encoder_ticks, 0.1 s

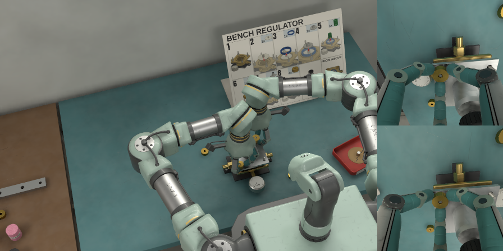R joints 96 17 -98 89 -116 101 76, 522 -42 83, 1 0 -100, -81 58 -1, 23, tips 0 -20 146, 17 10 146, -17 10 145. L joints 90 20 -90 108 -125 110 76, 439 40 84, 0 0 -100, 91 41 0, 23, tips 0 20 146, 17 -9 146, -17 -10 145. Torso joints 295. Base. Camera -473 340 1523, 61 -10 -79, -25 -96 -7
3135,2239,933,3056,725,3194,2910,23,0,-20,146,17,10,146,-17,10,145,3075,2281,1029,3279,621,3300,2916,23,0,20,146,17,-9,146,-17,-10,145,295,0,0,2048

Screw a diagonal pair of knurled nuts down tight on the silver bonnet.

3148,2238,917,3054,748,3178,2754,18,0,-17,145,13,7,144,-12,7,144,3060,2280,1053,3277,597,3333,3060,18,0,17,145,12,-7,144,-13,-7,144,292,0,0,2048
